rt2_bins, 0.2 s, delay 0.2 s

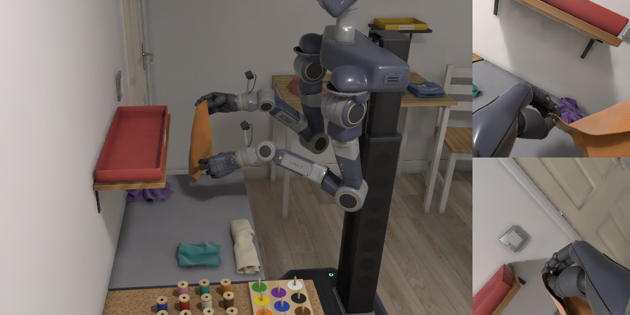R 487 -136 325, 85 50 -16, 51 -86 1, 0, tips 17 48 122, 25 54 125, 5 48 123, -10 43 56, -22 42 51. L 481 -13 159, 53 -69 -49, -81 -58 -5, 0, tips 17 -50 121, 26 -55 126, 6 -48 122, -10 -42 56, -22 -41 51. Base. Camera 524 1514 942, -9 -89 -44, -100 10 0

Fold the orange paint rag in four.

0 128 127 125 122 133 147 255 128 128 128 128 128 128 128 128 128 128 128 128 128 128 128 128 136 133 139 131 117 255 128 128 128 128 128 128 128 128 128 128 128 128 128 128 128 128 128 128
